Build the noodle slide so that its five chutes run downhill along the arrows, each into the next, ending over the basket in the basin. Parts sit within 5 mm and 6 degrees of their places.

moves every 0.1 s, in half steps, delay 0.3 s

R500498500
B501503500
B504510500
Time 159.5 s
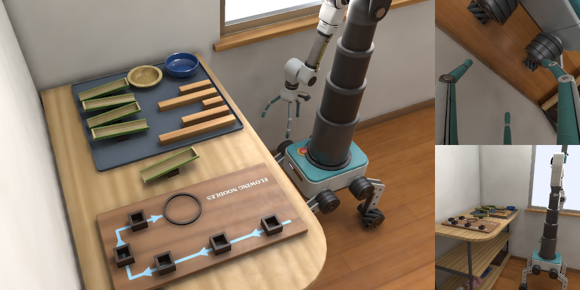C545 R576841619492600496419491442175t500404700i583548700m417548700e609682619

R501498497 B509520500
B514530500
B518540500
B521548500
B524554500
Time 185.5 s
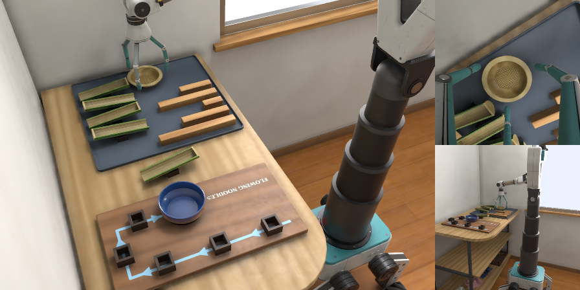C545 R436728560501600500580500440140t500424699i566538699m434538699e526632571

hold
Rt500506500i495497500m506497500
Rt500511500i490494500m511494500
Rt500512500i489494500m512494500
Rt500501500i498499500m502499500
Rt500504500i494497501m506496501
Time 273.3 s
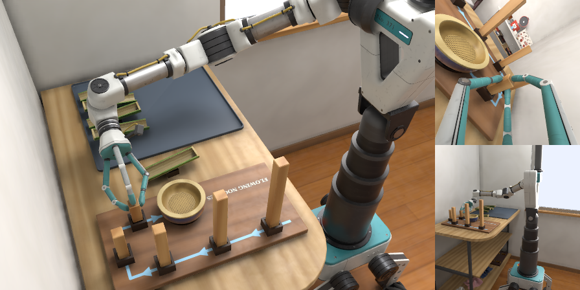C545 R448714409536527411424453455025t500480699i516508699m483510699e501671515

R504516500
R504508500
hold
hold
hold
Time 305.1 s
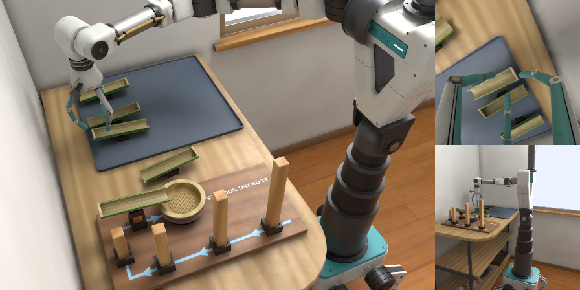C545 R412716484500600500420500560064t500462699i533519699m467519700e491643533

R502538499
R503530498
R503518498
hold
hold
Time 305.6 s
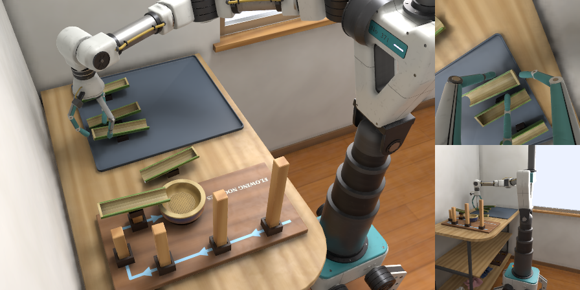C545 R412724484500600500420500560064t500462699i533519699m467519700e491646532

hold
R504498500
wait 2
Rt500503500i498499500m503499500
Rt500505500i496498500m505498500
Ri496498500
Rt500505500i496498500m504497500
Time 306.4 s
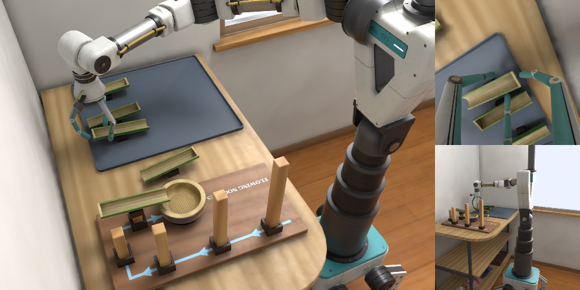C545 R412725484500600500420500560064t500462699i533519699m467519700e491647532

Rt500505500i496498500m504497500
Rt500505500i496498500m504497500
Rt500505500i496497500m505497500
Rt500499500i500499500m500500499
Rt500504499i495497499m506496498
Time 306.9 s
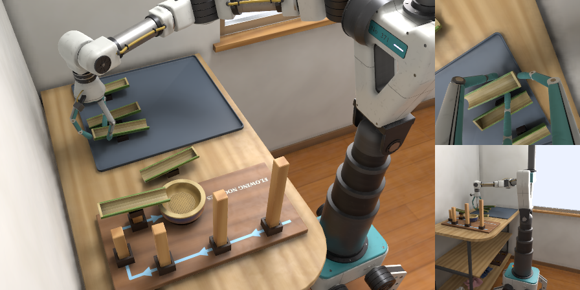C545 R412725484500600500420500560050t500469699i528516700m473516700e491647532

Rt500506498i493496498m508495497
R502496499i493497498m507495498
R502490499
R502480499i496498499m506494499e499488498
R503460498
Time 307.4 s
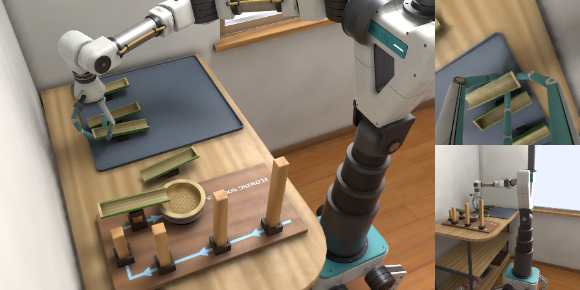C545 R412725484500600500420500560046t500471699i525514699m475515699e491647532

R504442500
R503432498
R503432501
R502446499
R503462501m506493498
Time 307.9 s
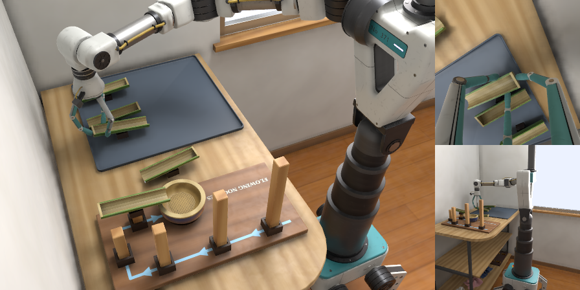C545 R412720484500600500420500560045t500471699i524514699m475515700e491643533

R504480500
hold
hold
hold
hold
